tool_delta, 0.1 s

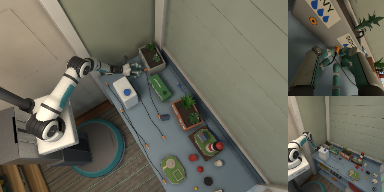R -92 1409 700, 88 43 19, 24 -6 -97, 36, tips 0 -25 147, 25 -8 147, 15 21 146, -15 21 146, -25 -8 146. Base. Camera 1474, -4 95 32, 100 4 0

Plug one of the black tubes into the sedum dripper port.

R500500500501499501500t500500500i499500500m500499500r500500500l502500500 B500500500
